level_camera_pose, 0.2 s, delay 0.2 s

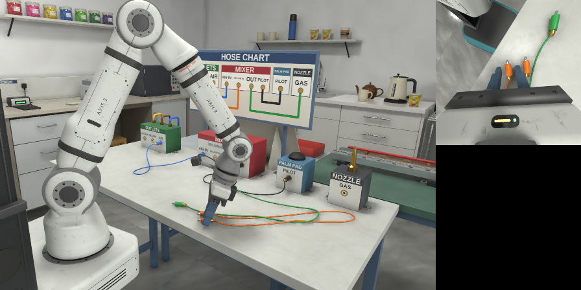R -20 434 804, -34 94 0, 0 0 100, 30. Base. Camera 450, 1 27 96, 100 -2 0
R495608451466594500500500600030 B500500500

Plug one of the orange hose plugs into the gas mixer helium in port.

R495608451466594500500500600001
